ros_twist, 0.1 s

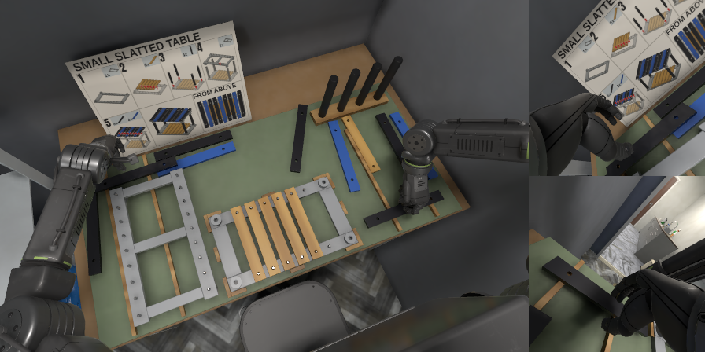R 313 -359 69, 3 4 -100, -99 12 -3, 35, tips 12 15 105, 20 63 106, 5 62 105, -8 35 48, -19 34 44. L 654 318 137, 0 0 -100, -100 0 0, 38, tips 13 -14 104, 20 -65 105, 6 -64 105, -9 -34 55, -19 -34 49. Base. Camera 211 103 847, 35 -15 -92, -35 -94 2

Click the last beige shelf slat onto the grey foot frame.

right_twist: {linear: {x: 0.217, y: 0.002, z: 0.007}, angular: {x: 0.36, y: -0.37, z: -1.04}}
right_gripper: {position: 0.035}
right_thumb: {thumb_x: 0.000, thumb_y: 0.000, thumb_z: 0.000}
right_index: {index_x: 0.000, index_y: -0.006, index_z: -0.010}
right_middle: {middle_x: 0.000, middle_y: 0.000, middle_z: 0.000}
right_ring: {ring_x: 0.000, ring_y: -0.001, ring_z: 0.031}
right_little: {little_x: -0.001, little_y: 0.006, little_z: 0.020}
left_twist: {linear: {x: 0.000, y: 0.000, z: 0.000}, angular: {x: 0.00, y: 0.00, z: 0.00}}
left_gripper: {position: 0.038}
left_thumb: {thumb_x: 0.000, thumb_y: 0.000, thumb_z: 0.000}
left_index: {index_x: 0.000, index_y: 0.000, index_z: 0.000}
left_middle: {middle_x: 0.000, middle_y: 0.000, middle_z: 0.000}
left_ring: {ring_x: 0.000, ring_y: 0.000, ring_z: 0.000}
left_little: {little_x: 0.000, little_y: 0.000, little_z: 0.000}
cmd_vel: {linear: {x: 0.000, y: 0.000}, angular: {z: 0.00}}
